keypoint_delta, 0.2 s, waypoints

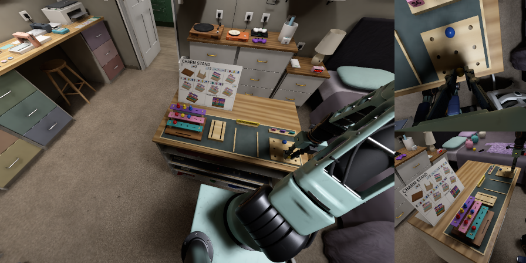R 501 662 292, 0 100 0, 97 0 -24, 24. Base. Camera 730, 0 83 56, 100 0 0

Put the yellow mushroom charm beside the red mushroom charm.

R480465508523499494478499505 B500500500
